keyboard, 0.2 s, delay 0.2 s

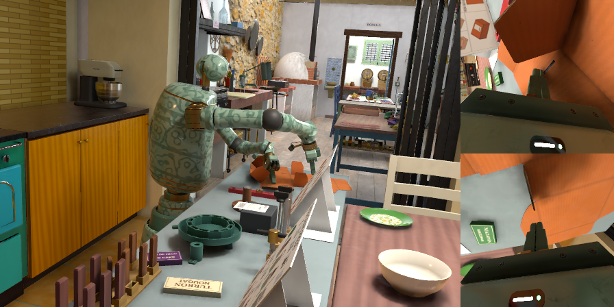R 429 508 2076, 27 95 15, 4 -16 99, 0. L 248 577 2103, 15 63 -76, -23 77 60, 0. Base. Camera 1372, 1 21 98, 100 -7 0

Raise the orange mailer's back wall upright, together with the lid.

R> a2 f9 w2
